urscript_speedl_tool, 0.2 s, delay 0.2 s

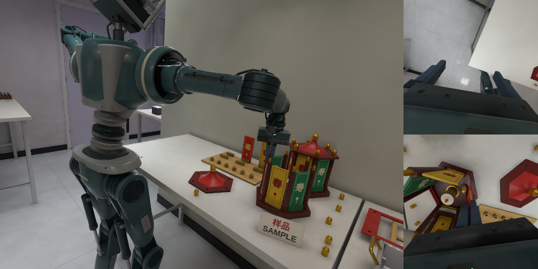R 285 291 758, 0 100 0, -97 0 24, 3. L -418 83 1323, 1 100 0, 81 -1 -58, 110. Base. Camera 463, 2 27 96, 100 -9 0

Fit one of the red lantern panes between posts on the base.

speedl(in_tool([-0.001, 0.001, 0.037, 0.00, 0.00, 0.00]), a=5) # right
rq_move(255) # right
speedl(in_tool([0.000, 0.000, 0.000, 0.00, 0.00, 0.00]), a=5) # left
rq_move(0) # left
set_base([0.000, 0.000, 0.00])
